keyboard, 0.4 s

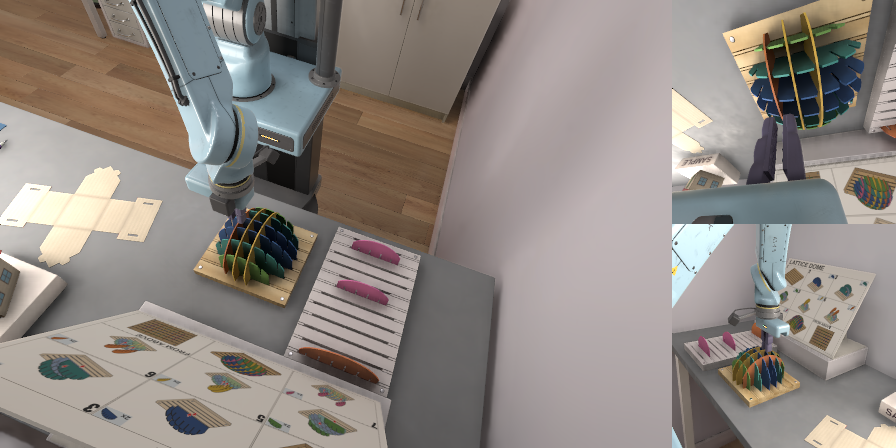R -120 534 367, -1 100 0, 93 1 -36, 8. Camera 1447, 9 82 56, 99 -11 0

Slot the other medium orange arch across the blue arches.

> d40 r25 s53 i1 e19 l1
